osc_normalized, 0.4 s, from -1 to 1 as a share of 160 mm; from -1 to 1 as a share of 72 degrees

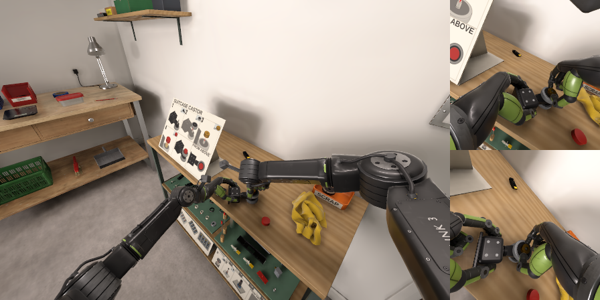R 589 -129 41, 0 0 -100, 85 -52 0, 12, tips 17 28 106, 18 66 107, 7 43 71, -9 40 62, -22 39 56. L 595 -56 29, -7 -83 -56, -99 11 -3, 45, tips 20 -17 124, 25 -78 125, 8 -77 125, -10 -43 56, -22 -41 51. Base. Camera 109 -3 575, 83 -2 -56, -3 -100 0

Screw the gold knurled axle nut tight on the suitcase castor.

[-0.003, 0.001, -0.005, 0.005, -0.004, 0.603, 1.00, 0.013, 0.128, -0.057, 0.024, -0.110, -0.058, -0.001, -0.001, -0.004, -0.007, 0.006, 0.003, 0.006, -0.001, 0.006, 0.001, -0.006, -0.001, 0.000, 0.000, 0.000, 0.37, 0.000, 0.000, 0.000, 0.000, 0.000, 0.000, 0.000, 0.000, 0.000, 0.000, 0.000, 0.000, 0.000, 0.000, 0.000, 0.000, 0.000, 0.000]
